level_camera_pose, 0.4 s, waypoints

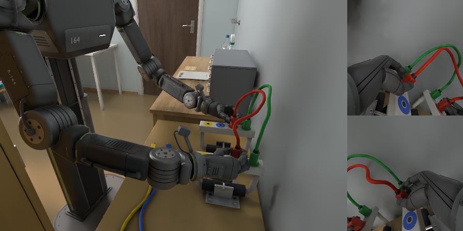R 162 331 397, 59 23 78, 80 -1 -60, 14, tips 15 26 104, 22 52 105, 2 53 105, -9 36 47, -19 35 43. L 200 334 573, 10 6 -99, -99 1 -10, 14, tips 16 -27 104, 16 -53 105, 7 -53 105, -8 -36 47, -18 -35 43. Base. Camera 1246, 0 49 87, 100 0 0
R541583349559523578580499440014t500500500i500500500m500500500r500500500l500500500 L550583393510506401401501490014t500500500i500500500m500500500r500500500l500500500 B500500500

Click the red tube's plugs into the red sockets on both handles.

R540586350558524578580500440000t502533483i495483493m502483492r501499501 L549586393510507401400500490001t502469484i501518493m497517492l500501501
